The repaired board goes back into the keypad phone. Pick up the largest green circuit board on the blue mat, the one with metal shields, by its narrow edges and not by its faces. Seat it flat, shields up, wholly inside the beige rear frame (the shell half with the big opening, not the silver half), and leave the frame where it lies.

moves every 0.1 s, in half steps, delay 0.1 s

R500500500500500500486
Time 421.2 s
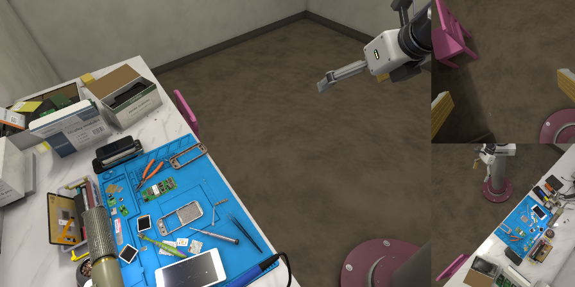C547 R569602381477581554596511524144

R484500495500496500500
R457502490497488499471
R425502480496476500500
R398504474493466499471
R383504472493458499500
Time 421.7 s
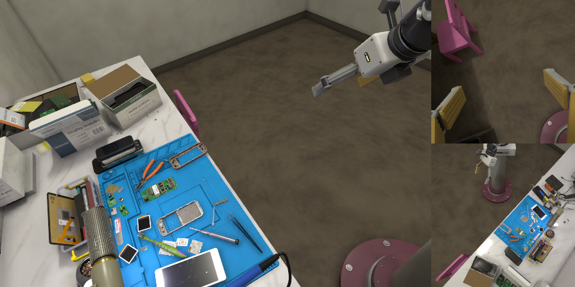C547 R561602379473582551594511532111

R380504471492454498484
R383504472493454499500
R389502473491452500485
R394502475492452502500
R399502476492452502485
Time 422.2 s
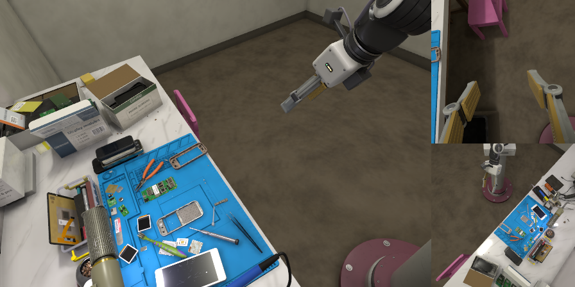C547 R537604373460585535579513560072

R409500478495456503500
R420500481496460505500
R428500483496464505500
R427500484498462508500
R421500482499458510500
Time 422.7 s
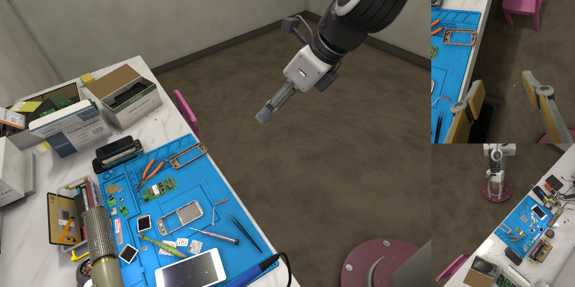C547 R519605369451585518558516580058

R414500482500454512500
R411502481501454513500
R415504479501454513500
R417506478500456516500
R419508479501456518500
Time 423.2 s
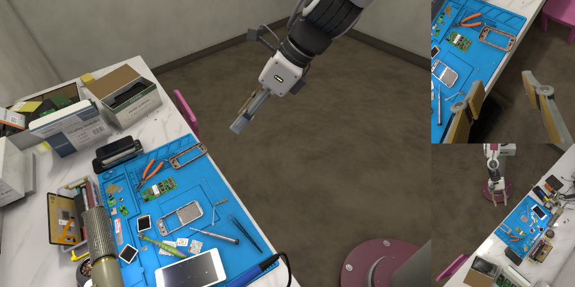C547 R502606364441581501528520594058

R419508479502458520500
R418508480506458522500
R417510478507458524500
R417512478507460524500
R416514476508460526500
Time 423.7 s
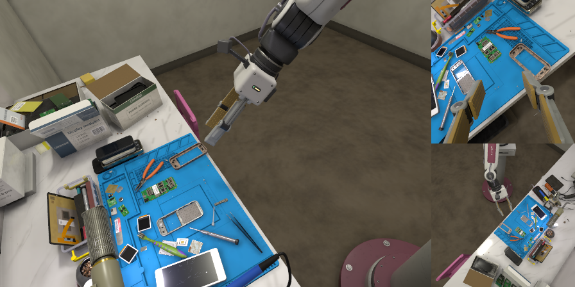C547 R484608359433572483495518598058

R413516476508462527500
R412520474509462529500
R409526473508464530500
R406532472509466529500
R416538474508472527500
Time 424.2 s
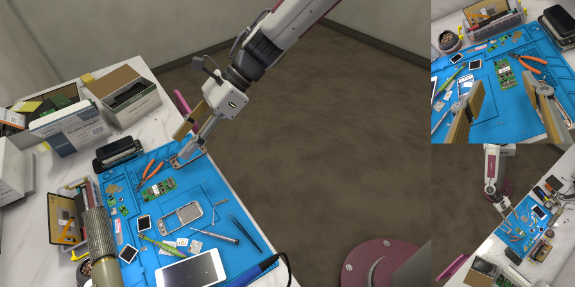C547 R466612354427560467465508593058

R432540476507480521500
R456532483503488514500
hold
hold
R498502501
